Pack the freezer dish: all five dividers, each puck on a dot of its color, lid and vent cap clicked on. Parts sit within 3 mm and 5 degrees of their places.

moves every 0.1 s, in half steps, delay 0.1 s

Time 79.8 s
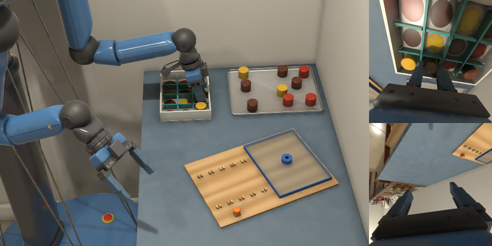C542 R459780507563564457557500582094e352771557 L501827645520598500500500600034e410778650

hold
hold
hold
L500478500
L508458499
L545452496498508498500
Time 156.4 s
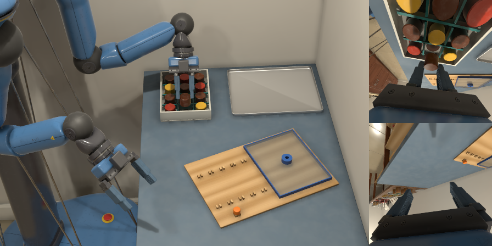C542 R459790507563564457557500582094e352781557 L488816631500585448600501500034e412787651

L498536498
L498544500
L498536500
L500522500500500498506
hold
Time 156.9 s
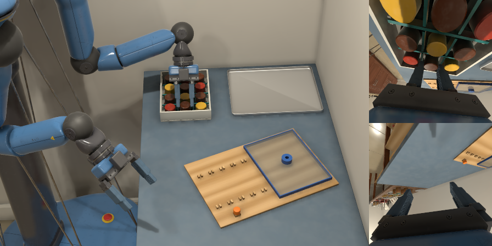C542 R459790507563564457557500582094e352781557 L488825630500585447600501501034e409787650

L500502502
hold
L500500500
hold
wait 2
L502478498
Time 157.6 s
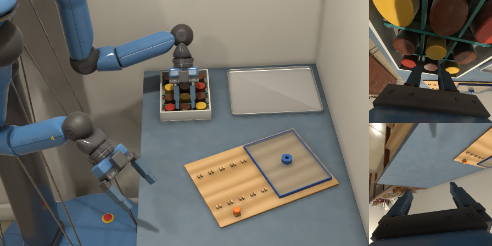C542 R459790507563564457557500582094e352781557 L488826630501585447600500501040e409787650

L509456493
L535452471504490502500
L563460448506480505505
L580476435506476505500
L587492430506474503500
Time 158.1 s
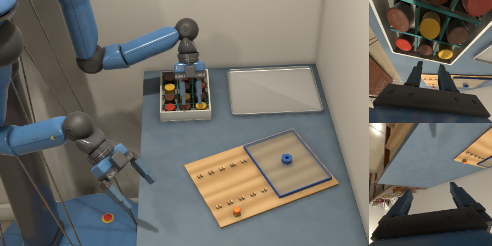C542 R459790507563564457557500582094e352781557 L495817624503586449600501508040e416787651

L589500430508470503500
L587500432506468503500
L587500432506466501500
L587500434506466501500
L587500434504466500500
